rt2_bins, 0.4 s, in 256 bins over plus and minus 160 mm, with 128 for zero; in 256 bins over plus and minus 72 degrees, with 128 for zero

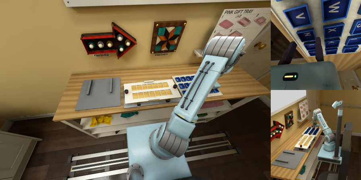R 396 -437 50, -1 0 -100, 100 2 -1, 57. Base. Camera 13 175 614, 59 -8 -80, -13 -99 0

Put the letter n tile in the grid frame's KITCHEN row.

0 128 128 122 128 128 128 52 128 128 128
